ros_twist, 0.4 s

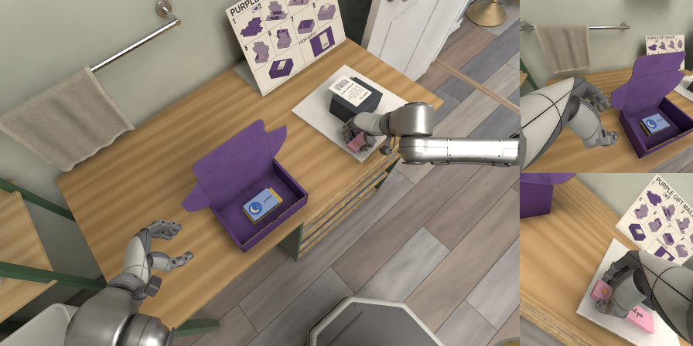R 603 -339 826, 0 0 -100, 100 8 0, 32, tips 15 26 134, 25 73 135, 7 74 135, -11 73 132. L 623 233 1004, -4 -57 -82, -100 7 0, 49, tips 13 -18 134, 25 -83 135, 7 -84 135, -11 -85 132. Base. Camera 365 145 1627, 40 -21 -89, -62 -78 -9

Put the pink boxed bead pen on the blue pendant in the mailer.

right_twist: {linear: {x: -0.016, y: 0.002, z: 0.115}, angular: {x: 0.00, y: 0.00, z: 0.00}}
right_gripper: {position: 0.017}
right_thumb: {thumb_x: 0.000, thumb_y: 0.000, thumb_z: 0.000}
right_index: {index_x: 0.000, index_y: 0.000, index_z: 0.000}
right_middle: {middle_x: 0.000, middle_y: -0.003, middle_z: 0.001}
right_ring: {ring_x: 0.000, ring_y: 0.000, ring_z: 0.000}
left_twist: {linear: {x: 0.000, y: 0.000, z: 0.000}, angular: {x: 0.00, y: 0.00, z: 0.00}}
left_gripper: {position: 0.049}
left_thumb: {thumb_x: 0.000, thumb_y: 0.000, thumb_z: 0.000}
left_index: {index_x: 0.000, index_y: 0.000, index_z: 0.000}
left_middle: {middle_x: 0.000, middle_y: 0.000, middle_z: 0.000}
left_ring: {ring_x: 0.000, ring_y: 0.000, ring_z: 0.000}
cmd_vel: {linear: {x: 0.000, y: 0.000}, angular: {z: 0.000}}
